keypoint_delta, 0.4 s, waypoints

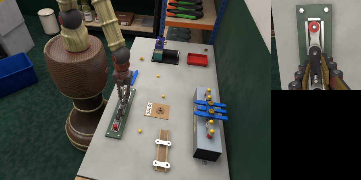R -65 762 687, 0 100 0, 98 0 -21, 21. Base. Camera 1623, 0 72 70, 100 0 0

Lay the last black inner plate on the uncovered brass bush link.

R500501500520501496479501504 B500500500
